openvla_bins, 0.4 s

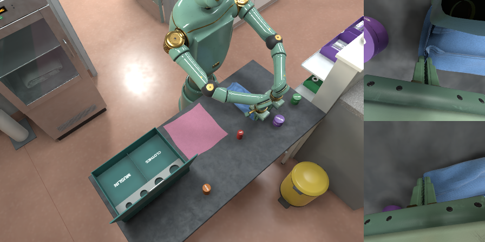R 447 -17 1577, 9 42 90, -64 -67 38, 3. L 530 -76 1604, -2 50 87, -62 -68 38, 3. Base. Camera 1398, -8 -50 -86

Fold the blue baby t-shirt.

127 127 129 128 129 128 11 126 127 129 129 128 128 12 128 128 128
